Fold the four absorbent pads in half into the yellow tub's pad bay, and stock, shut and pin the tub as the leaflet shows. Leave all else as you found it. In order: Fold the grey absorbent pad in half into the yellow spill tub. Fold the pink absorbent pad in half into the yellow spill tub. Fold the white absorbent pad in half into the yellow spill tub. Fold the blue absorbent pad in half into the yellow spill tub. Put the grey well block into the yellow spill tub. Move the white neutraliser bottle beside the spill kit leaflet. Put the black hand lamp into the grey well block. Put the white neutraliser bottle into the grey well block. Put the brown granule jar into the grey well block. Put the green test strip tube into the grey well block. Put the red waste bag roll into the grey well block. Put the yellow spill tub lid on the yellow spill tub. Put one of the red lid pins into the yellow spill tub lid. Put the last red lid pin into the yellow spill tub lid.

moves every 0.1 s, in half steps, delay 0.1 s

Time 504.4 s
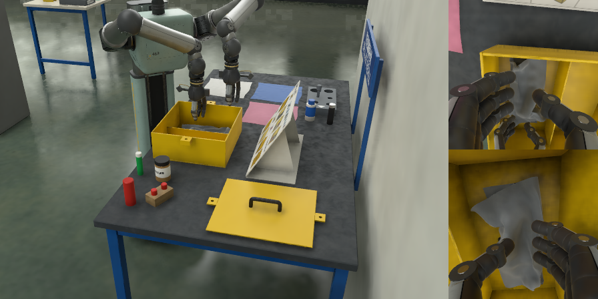C530 R472704693499600500523500597022t500479645i523519646m500519647r477519647e409597676 L509682685500600500477500403022t500521645i523482647m500481647r477481647e534587754

R498530502 L502498500
R498528502 L502498500
R498528502 L502498500
R498528502 L502498500
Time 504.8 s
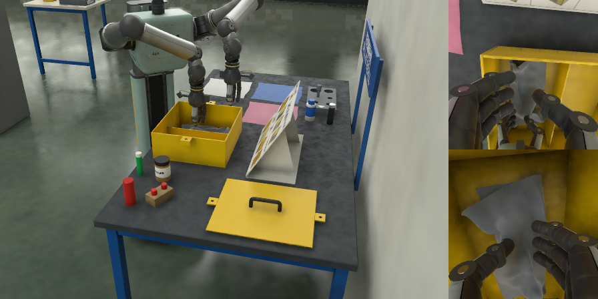C530 R472711693499600500523500597022t500479645i523519646m500519647r477519647e411601675 L510682685500600499477499403022t500521645i523482647m500481647r477481647e534587754

R498528502
R498528502 L500498500
R498526502 L502498500
R498520502
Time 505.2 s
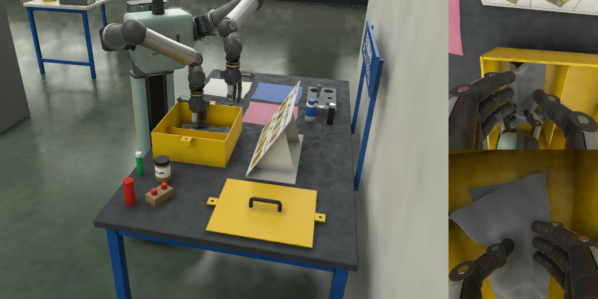C530 R472718693499600500523500597022t500479645i523519646m500519647r477519647e412606674 L511682685500600499477499403022t500521645i523482647m500481647r477481647e534587754

R498510502
hold
R498500502 L498498502
hold
hold
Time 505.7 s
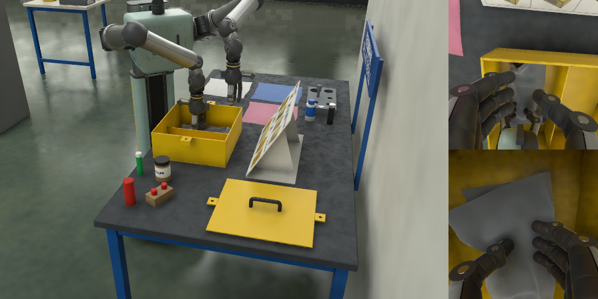C530 R472720693499600500523500597022t500479645i523519646m500519647r477519647e413608674 L511682685500600499477499403022t500521645i523482647m500481647r477481647e534587754

R498498500t500496500i500503500m500503500r500503500
R497498497t500493500i500507500m500507500r500507500
R497498495t500490500i500510500m500510500r500510500
R497498495t500488500i500512500m500512500r500511500
R495498497t500487500i500512500m500512500r500512500
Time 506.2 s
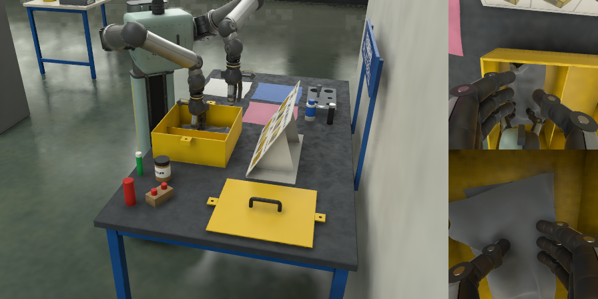C530 R472720692499600500523500597036t500473645i523526647m500526647r477526647e413608673 L511682685500600499477499403022t500521645i523482647m500481647r477481647e534587754

R495498497t500486500i500512500m500512500r500512500
R497500495t500482500i500514500m500512500r500514500
R497500495i500511500m500509500r500514500
R497500497t500491500i500506500r500512500
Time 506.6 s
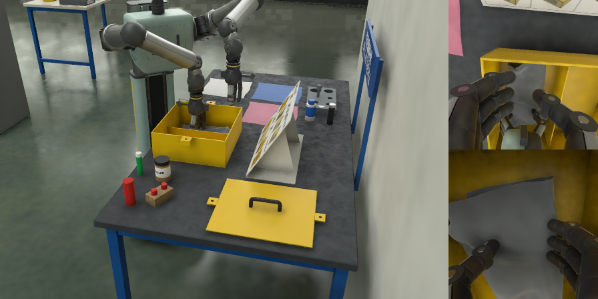C530 R472720691499600500523500597064t500458645i523541647m500540647r477539646e412608673 L511682685500600499477499403022t500521645i523482647m500481647r477481647e534587754

R497500497t500498500r500510500
R497500497t500501500
R497498497t500501500m500500499r500503500
R497498497t500504500i500498500m500498500r500496500
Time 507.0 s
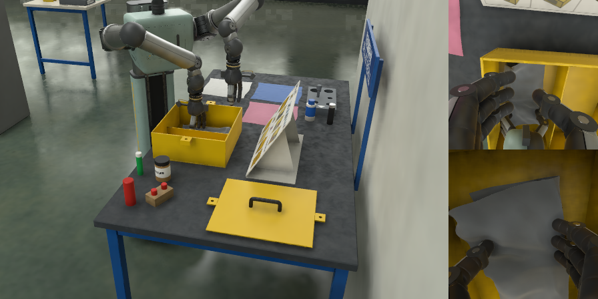C530 R471720690499600500523500597072t500453645i523544647m500543647r477548647e411608673 L511682685500600499477499403022t500521645i523482647m500481647r477481647e534587754

R495498497t500508500i500496500m500496500r500493500
R495500495m500496500r500493500
Ri500496500m500496500r500495500
R497498497i500496500m500496500r500496500e502496502
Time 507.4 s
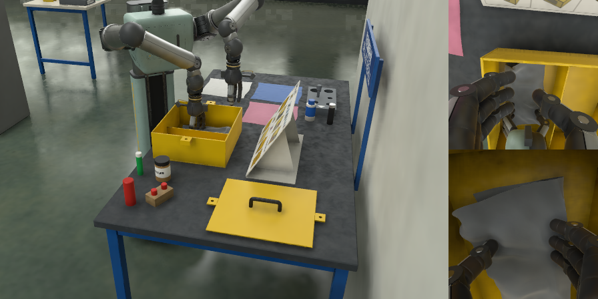C530 R471720689499600500523500597063t500459645i523541647m500540647r477543647e411608672 L511682685500600499477499403022t500521645i523482647m500481647r477481647e534587754

R497498497t500502500i500496500r500496500
R497498497m500497500
R497498497t500496500i500504500m500504500r500502500
R497498497t500493500i500507500m500507500r500505500
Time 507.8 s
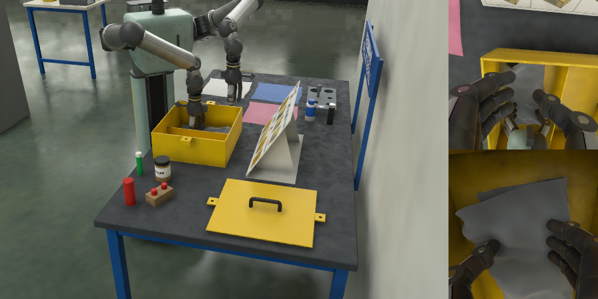C530 R470720688499600500523500597058t500461645i523537647m500537647r477539647e411607673 L511682685500600499477499403022t500521645i523482647m500481647r477481647e534587754

hold
hold
hold
R500488502t500502500i500498500m500498500r500498500 Lt500501500i500498500m500499500r500498500
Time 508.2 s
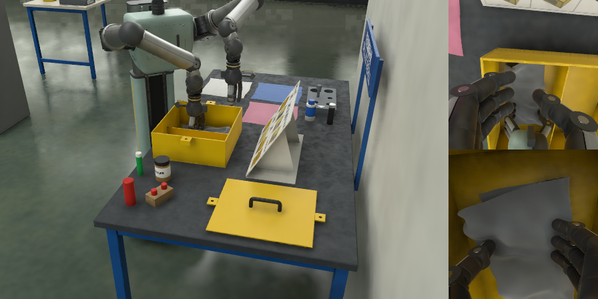C530 R470720688499600500523500597070t500455645i523544647m500543647r477543647e410607672 L511682685500600499477499403022t500521645i523482647m500481647r477481647e534587754

R500474502t500505500i500495500m500495500r500495500 Lt500505500i500494500m500495500r500495500
R498452502 L496498501t500508500i500491500m500492500r500491500
R498436502t500501500i500499500m500499500r500499500 L493498503t500511500i500489500m500489500r500489500
R498426502t500504500i500498500m500498500r500498500 Lt500512500i500489500m500488500r500488500
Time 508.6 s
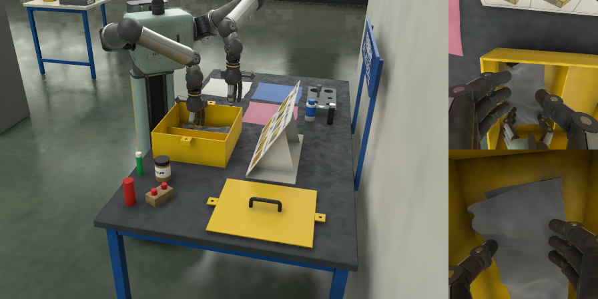C530 R470713688500600500523500597063t500459645i523540647m500540647r477540647e409604673 L511682685500600499477499403032t500526645i523475647m500476647r477475647e534587754

R498424502t500501500e482452514 L495498503t500513500i500488500m500488500r500488500
R495424503t500503500 L493498503
R488424508t500506499i500496500m500496500r500496500 L491498502t500506500i500495500
R474430517t500501500i500499500m500499500r500499500 L489496502
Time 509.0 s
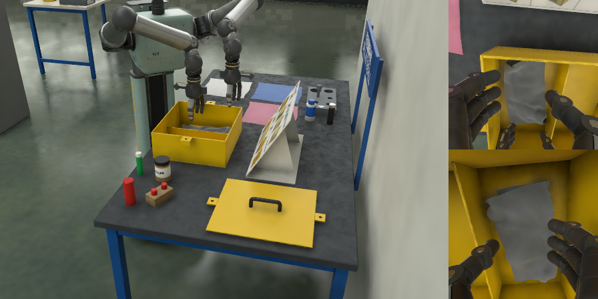C530 R470697689500600500523500597060t500460645i523539647m500538647r477539647e404593675 L510682685500600499477499403057t500538645i523463647m500463647r477463647e534587754

R461440526t500499500 L487494503
R456450531m500501500r500501500 L487494503
R456456531 L487494503
R466468523 L489494504
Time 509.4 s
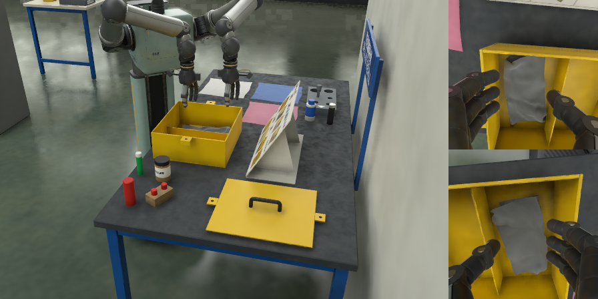C530 R462684694500600500523500597058t500461645i523538647m500537647r477537647e395586677 L508681685500600499477499403059t500539645i523462647m500462647r477462647e533587754

R478478516 L493496503
R490490508
hold
hold
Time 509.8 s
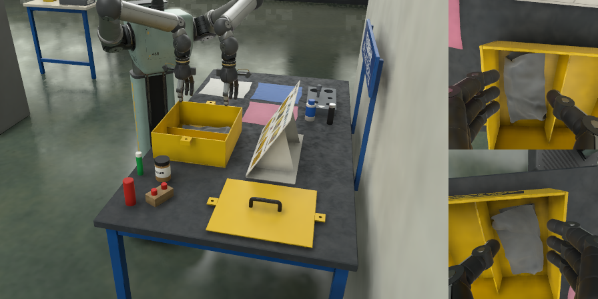C530 R458680697500600500523500597059t500461645i523538647m500538647r477538647e390583677 L507681685500600499477499403059t500539645i523462647m500462647r477462647e533587753

hold
hold
B501500505
B502500515
B502501527
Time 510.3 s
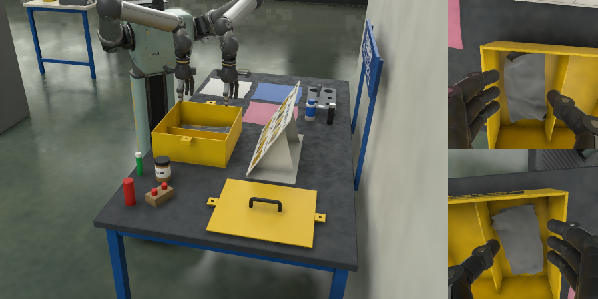C530 R458680697499600500523500597059t500461645i523538647m500538647r477538647e391583677 L507681686500600499478499403059t500539645i523462647m500462647r477462647e533587754

B503502538
B505502547
B506502556
B506502563
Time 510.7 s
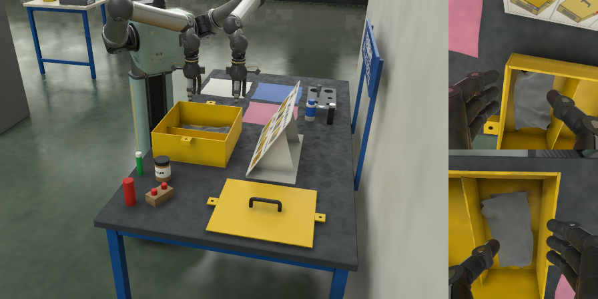C530 R469680701500600500512500599059t500461645i523538647m500538647r477538647e405583674 L519681695500600499488499401059t500539645i523462647m500462647r477462647e537587766

B507502570
B507503575
B507503577
B508503578
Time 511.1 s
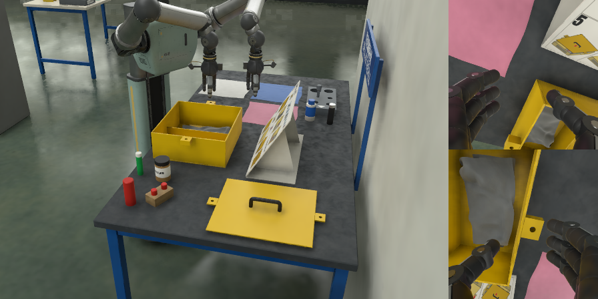C530 R489681712499600500491500600059t500461645i523538647m500538647r477538647e431583672 L539681716500600500509500400059t500539645i523462647m500462647r477462647e542587790

B508503578
B508503577
B507503573
B507503568
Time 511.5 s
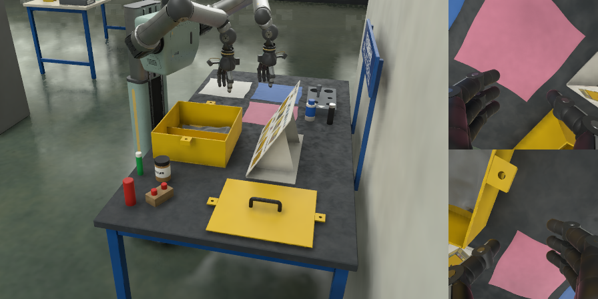C530 R508681729499600500468500595059t500461645i523538647m500538647r477538647e461583677 L555681745500600499532499405059t500539645i523462647m500462647r477462647e541587817

B506502562
B505502554
B504502545
B503501534
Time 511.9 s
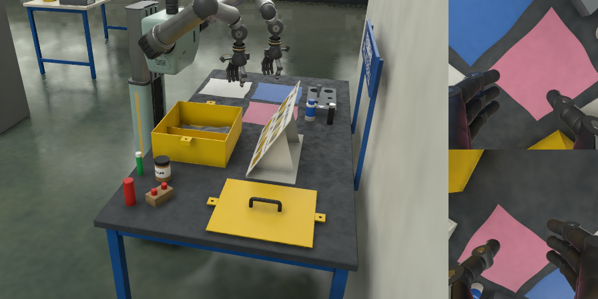C530 R520681746499600499451500587059t500461645i523538647m500538647r477538647e484583686 L564681771500600499550499413059t500539645i523462647m500462647r477462647e536587839

B502500524
B501500513
L497498497
hold
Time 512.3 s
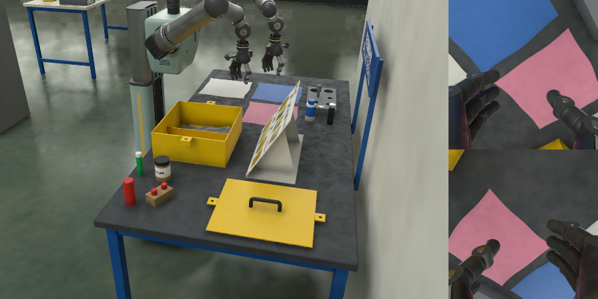C530 R524680753500600499444500583059t500461645i523538647m500538647r477538647e493583690 L565681782500600499556499417059t500539645i523462647m500462647r477462647e533587847

hold
hold
hold
R506506493500496500500t500501500i500499500m500499500r500499500 L498506498500496500500t500499500i500501500m500501500r500501500
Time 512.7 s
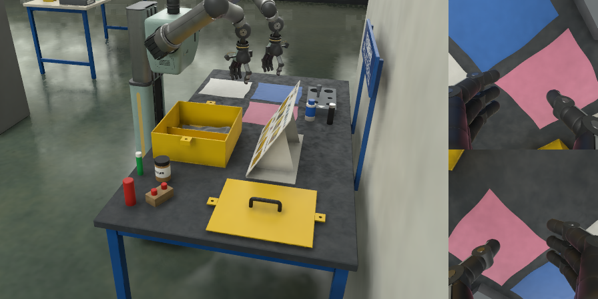C530 R524680753500600500444500583059t500461645i523538647m500538647r477538647e493583690 L565681781500600499556499417059t500539645i523462647m500462647r477462647e533587847

R516514485500488500500 L499514494500488500500
R529528472500480500500 L501526488500480500500
R542538460500472500500 L501536486500472500500
R549544456500466500500 L504544484500468500500
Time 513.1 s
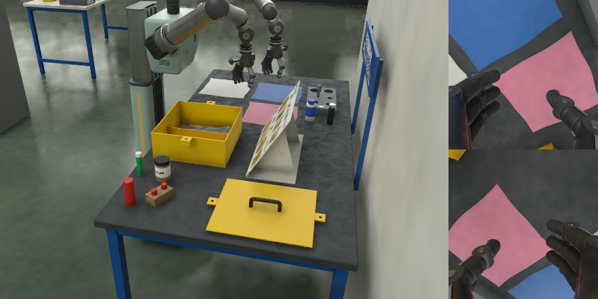C530 R529685749499600499435500576058t500461645i523537647m500537647r477537647e494585689 L565685780500600500565500424058t500539645i523463647m500463647r477463647e534589845

R549544456500466500500 L504546482500466500500
R552546452500466498500e513522497 L502546482500464498500
R551546454500466498500 L502544482498466498500
R549544454500464500500 L502544482498466500500
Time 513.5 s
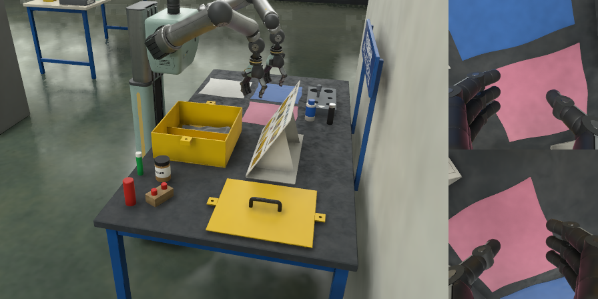C530 R541695738499600499418500557058t500461645i523537647m500537647r477537647e496590688 L567695776500600500583500444058t500539645i523463647m500463647r477463647e538596841

R549544454500464500500 L502546484500466500500
R551548454500466498500 L504548484500466500500
R547548457500468498500e521548497 L504548484500468500500
R534546469500476498500e520550494 L501548488500476500500
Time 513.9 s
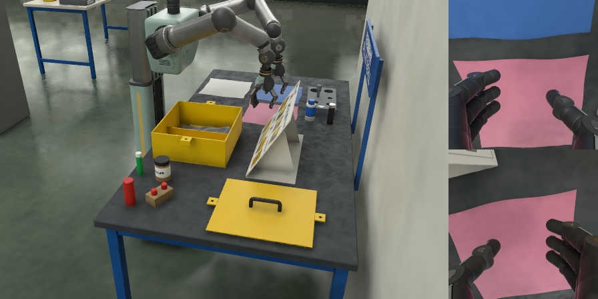C530 R552706728499600499406500534058t500461645i523537647m500537647r477537647e500596688 L568706772500600500594500466058t500539645i523463647m500463647r477463647e542604837

R519542482500486498500e517546496 L499544494498486498500
R506534493e513538497 L498536500498494498500
R500528500e511534498 L498530502
R498518502500500500500e508524500 L498522502500500500500
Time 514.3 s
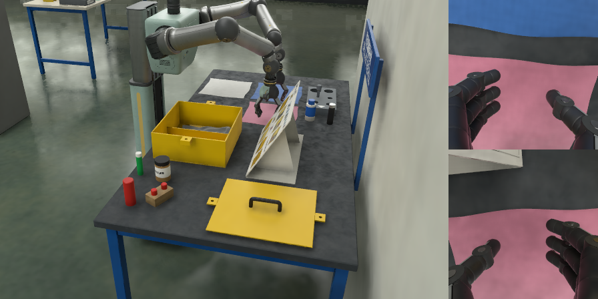C530 R556715725500600500403500525058t500461645i523537647m500537647r477537647e503605686 L568715771500600499597499475058t500539645i523463647m500463647r477463647e543611835

R498510500 L498512500
R498504500 L498504500
hold
R498498502
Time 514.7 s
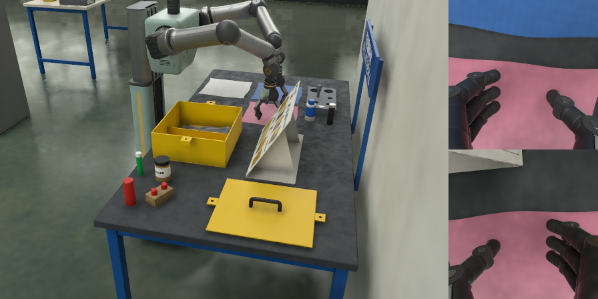C530 R556717725499600500403500525058t500461645i523537647m500537647r477537647e504608686 L568718771500600500597500475058t500539645i523463647m500463647r477463647e544613834

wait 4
R500498502 L500498502
hold
hold
hold
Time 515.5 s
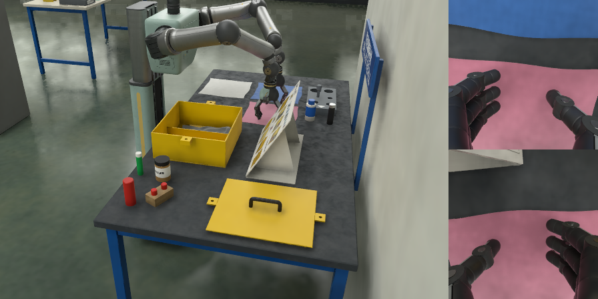C530 R556717725499600500403500525058t500461645i523537647m500537647r477537647e504608686 L568718771500600499597500475058t500539645i523463647m500463647r477463647e544613834

R498500500
R498502500 L498502500
R500506500 L498508500
R500510500 L498512502
R500512500 L498512502
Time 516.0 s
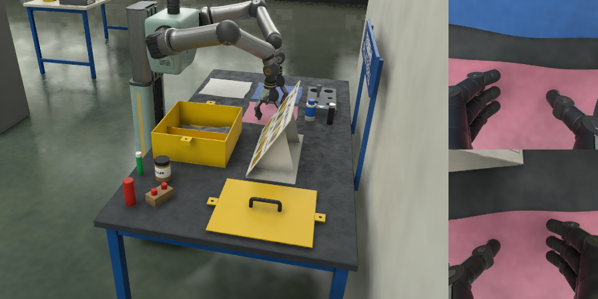C530 R557718725500600500403500525058t500461645i523537647m500537647r477537647e504609686 L568719771500600499597500475058t500539645i523463647m500463647r477463647e544614834

R500512500 L498512502
R500512500 L498512502
R500512500 L498512502
R500508500 L498508500
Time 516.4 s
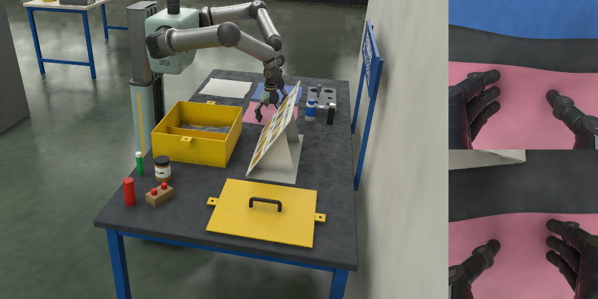C530 R557721725499600500403500525058t500461645i523537647m500537647r477537647e505611687 L568722771500600499597500475058t500539645i523463647m500463647r477463647e544615834

L498504500
R498502500
hold
hold
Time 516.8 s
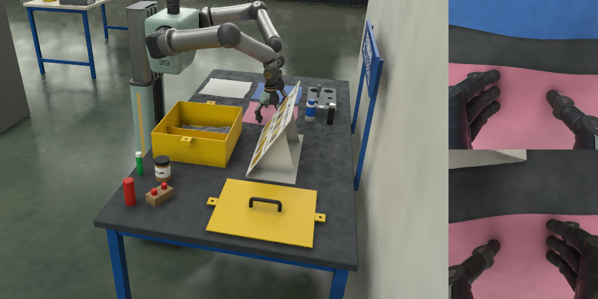C530 R557722725500600500403500525058t500461645i523537647m500537647r477537647e505611687 L568723771500600499597500475058t500539645i523463647m500463647r477463647e545616833

R498500500t500503500i500496500m500496500r500497500 L498500500t500496500i500504500m500504500r500504500
Rt500505500i500495500m500495500r500495500 L498498500t500495500i500505500m500505500r500505500
Rm500495500 Lt500495500i500505500m500505500r500505500
Rt500505500i500495500m500495500r500495500 L500498502t500495500i500505500m500505500r500505500
R498500502t500505500i500495500m500495500r500495500 Lt500495500i500505500m500506500r500506500
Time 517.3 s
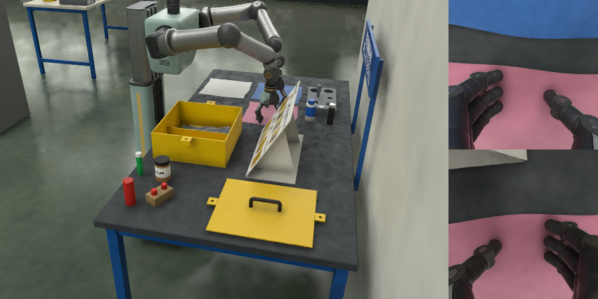C530 R557722725500600500403500525052t500463645i523535647m500533647r477533647e505611687 L568723771500600499597500475050t500535645i523467647m500467647r477467647e545616833

Rt500505500i500495500m500495500r500495500 Lt500495500i500505500m500506500r500506500
Rt500505500i500495500m500494500r500495500 L498498500t500495500i500505500m500506500r500506500
Rt500505500i500494500m500494500r500495500 Lt500495500i500505500m500506500r500506500
Rt500506500i500494500m500494500r500495500 Lt500495500i500505500m500506500r500506500
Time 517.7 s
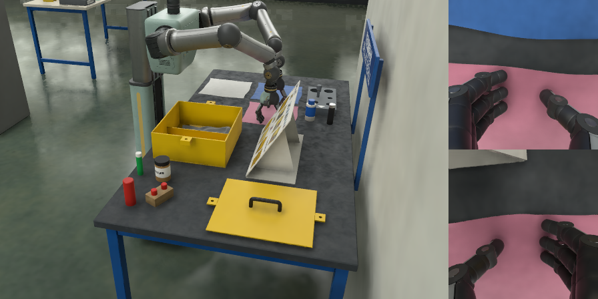C530 R557722725500600500403500525043t500466645i523531647m500527647r477529647e505611687 L568723771500600499597500475038t500530645i523472647m500474647r477473647e545616834

Ri500494500m500494500r500495500 Lt500494500i500505500m500506500r500506500
Rt500506500i500494500m500494500r500495500 Lt500494500i500505500m500506500r500506500
Rt500506500i500494500m500494500r500495500 Lt500494500i500505500m500506500r500506500
Rt500506500i500493500m500494500r500495500 Lt500494500i500505500m500506500r500506500
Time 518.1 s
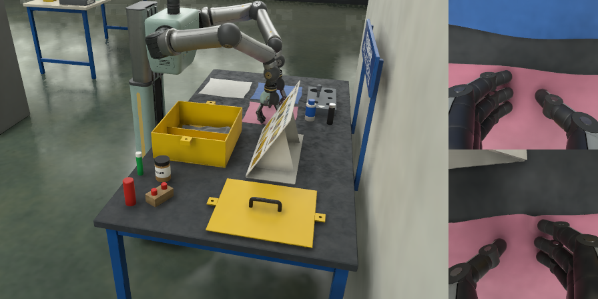C530 R557722725500600500403500525033t500470646i523526647m500521647r477523647e505611687 L568723771500600499597500475025t500523645i523478647m500481647r477480647e545616833

Rt500507499i500493499m500494500r500495500 Lt500495500i500505500m500506500r500506500
Rt500507499i500493499m500494500r500495500 Lt500495500i500505500m500506500r500506500
Rt500507499i500493499m500494500r500495500 Lt500495500i500505500m500506500r500506500
Ri500494500m500494500r500495500 Lt500495500i500505500m500506500r500506500
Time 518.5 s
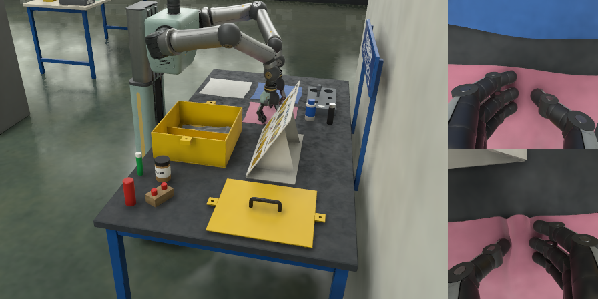C530 R557722725500600500403500525022t500474645i523520647m500514647r477517647e505611687 L568723771500600499597500475013t500518645i523483647m500487647r477487647e545616833

Rt500506500i500494500m500494500r500495500 Lt500495500i500506500m500506500r500506500
Rt500506500i500494500m500494500r500495500 Lt500495500i500506500m500506500r500506500
R498500500t500506500i500493499m500493499r500494500 Lt500495500i500506500m500506500r500506500
Rt500506500i500493499m500493499r500494500 Lt500495500i500506500m500507500r500507500
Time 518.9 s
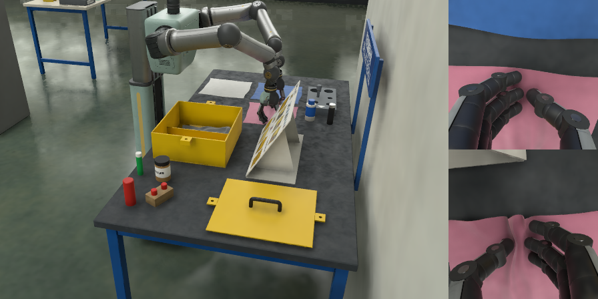C530 R557722725500600500403500525010t500480645i523515647m500508647r477512647e505611687 L568723771500600499597500475001t500512645i523490647m500494647r477494647e545616833

Rt500506500i500494500m500493500r500494500 Lt500495500i500506500m500505499r500505499
Rt500506500i500494500m500495500r500494500 Lt500494500i500506500r500504499
Rt500506500i500495500r500494500 Lt500493499i500506499
Rt500507499i500494499m500498499r500494499 Lt500493499
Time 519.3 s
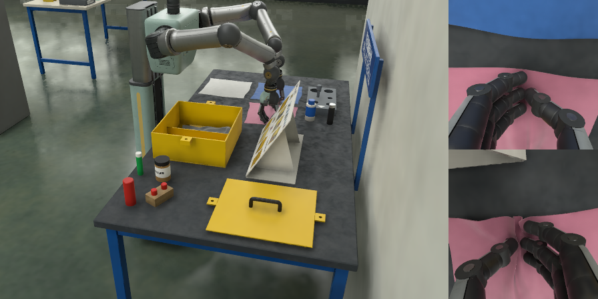C530 R557722725499600500403500525001t500485646i523509647m500504648r477505647e505611687 L568723771500600499597500475000t500510646i523496647m500496648r477499647e544616833

Rt500502499i500494500 Lt500495498i500502499m500505498
Rt500502499i500494500 Lt500492496i500502499m500507497r500503499
Rt500503499i500497500r500499500 Lt500489494i500504498m500509496r500504498
Rt500507497i500499498m500495498r500498499 Lt500490495i500503499
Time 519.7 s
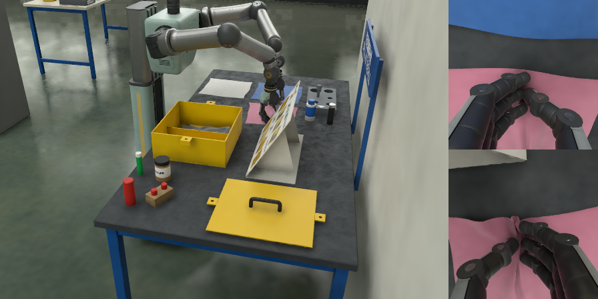C530 R557722725500600500403500525001t500485646i523504647m500504648r477501646e505611687 L568723771500600499597499475000t500508646i523500646m500495648r477501646e544616833

Rt500510496i500498497m500494497r500497498
Rt500511496i500497498m500493497
Ri500498499r500497499
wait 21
L496494499t500495497i500497501m500506497r500496501
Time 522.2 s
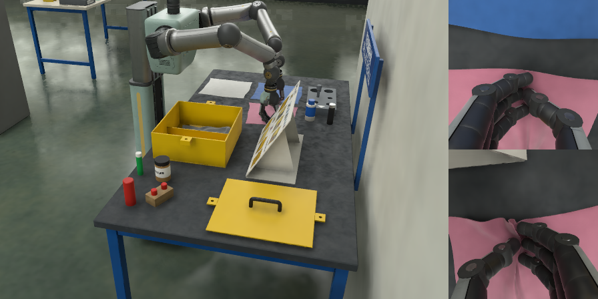C530 R557722725500600500403500525000t500487645i523502645m500505648r477499646e505611687 L568723771500600499597500475000t500507645i523502645m500494648r477504645e544616833

L497490497t500510500i500481503m500490500r500481503
L497490495t500524501i500465503m500473499r500465503
L497492493t500529500i500463500m500468498r500464501
L499496494t500527500i500474499
